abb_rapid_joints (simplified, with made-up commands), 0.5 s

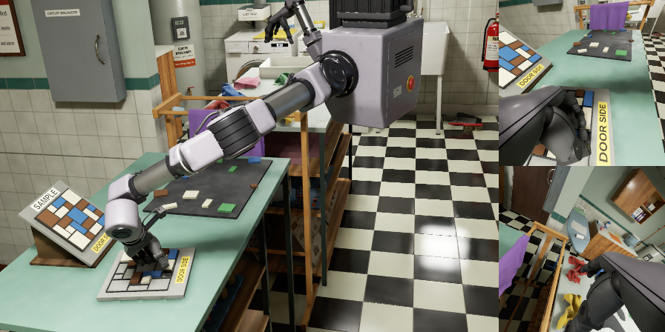R joints 65 23 87 23 -115 -1, 611 -426 402, 0 0 -100, 100 0 0, 96, tips 15 -12 123, 26 105 124, 5 106 125, -16 106 122, -40 102 103. L joints -31 87 70 136 -65 -58, 269 624 41, -37 -29 -88, -86 46 22, 0, tips 16 -34 109, 21 -51 110, 5 -43 74, -11 -40 66, -27 -38 60. Torso joints 789. Base. Camera -634 1381 783, 58 -72 -39, -80 -60 -7
T_ROB_R: MoveAbsJ [65.3,23.4,86.8,22.7,-115.2,-1.4], v10, fine, tool0;
T_ROB_R: g_MoveTo 96.0;
T_ROB_R: Set_thumb [15.0,-12.1,123.1];
T_ROB_R: Set_index [25.9,105.4,124.4];
T_ROB_R: Set_middle [5.0,106.3,125.3];
T_ROB_R: Set_ring [-16.1,106.2,121.7];
T_ROB_R: Set_little [-39.7,102.0,103.2];
T_ROB_L: MoveAbsJ [-30.7,86.9,69.8,136.1,-65.4,-57.7], v10, fine, tool0;
T_ROB_L: g_MoveTo 0.0;
T_ROB_L: Set_thumb [15.6,-33.6,108.9];
T_ROB_L: Set_index [21.2,-51.3,109.9];
T_ROB_L: Set_middle [5.0,-43.3,74.5];
T_ROB_L: Set_ring [-11.3,-40.3,66.4];
T_ROB_L: Set_little [-27.0,-37.6,59.5];
Set_torso [789.4];
Set_base [0.0,0.0,0.0];

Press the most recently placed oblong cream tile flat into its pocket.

T_ROB_R: Set_thumb [15.0,-12.0,123.1];
T_ROB_L: MoveAbsJ [-28.7,85.2,72.5,126.7,-70.1,-36.8], v80, fine, tool0;
T_ROB_L: Set_thumb [15.6,-42.9,108.1];
T_ROB_L: Set_index [21.6,-50.7,109.8];
T_ROB_L: Set_middle [5.0,-43.3,74.6];
T_ROB_L: Set_ring [-11.5,-40.2,66.5];
T_ROB_L: Set_little [-27.3,-37.6,59.6];
